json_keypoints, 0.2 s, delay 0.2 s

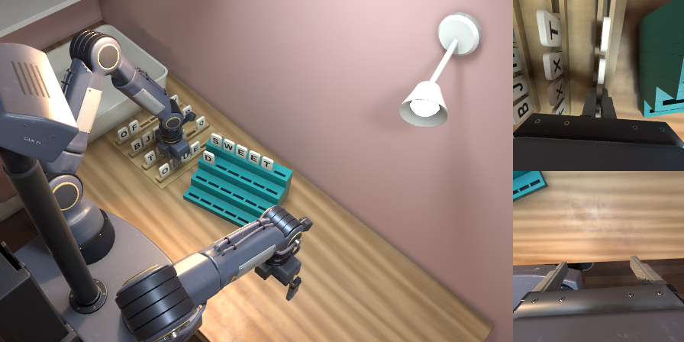R 261 -321 281, 0 0 -100, 0 -100 0, 110. L 449 222 46, 0 0 -100, -4 -100 0, 7. Base. Camera -168 -573 1342, 48 36 -80, 66 -75 6
{"right": {"points": [260.8, -320.7, 401.5, 260.6, -255.7, 281.5, 260.6, -385.7, 281.4]}, "left": {"points": [448.6, 222.3, 165.9, 448.5, 208.3, 45.9, 449.5, 235.5, 45.8]}, "base": [0.0, 0.0, 0.000]}

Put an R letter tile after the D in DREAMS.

{"right": {"points": [260.8, -320.7, 401.5, 260.6, -255.6, 281.5, 260.6, -385.6, 281.4]}, "left": {"points": [449.3, 219.9, 193.3, 449.3, 209.4, 73.4, 450.0, 229.4, 73.3]}, "base": [-0.1, 0.0, 0.000]}
